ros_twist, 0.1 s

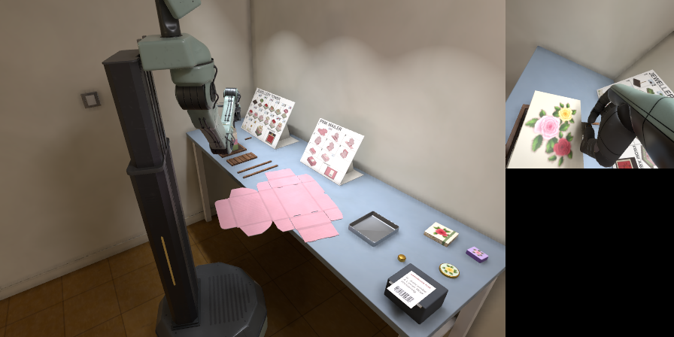R 238 664 133, 4 -4 -100, 12 99 -3, 2, tips 22 40 129, 25 68 131, 8 53 78, -14 50 70. Base. Camera 137 -1033 824, 10 86 -50, 99 -15 -5

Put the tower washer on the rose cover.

twist: {linear: {x: 0.000, y: 0.000, z: 0.000}, angular: {x: 0.00, y: 0.00, z: 0.00}}
gripper: {position: 0.000}
thumb: {thumb_x: 0.000, thumb_y: 0.000, thumb_z: 0.000}
index: {index_x: 0.000, index_y: 0.000, index_z: 0.000}
middle: {middle_x: 0.000, middle_y: 0.000, middle_z: 0.000}
ring: {ring_x: 0.000, ring_y: 0.000, ring_z: 0.000}
cmd_vel: {linear: {x: 0.000, y: 0.000}, angular: {z: 0.00}}
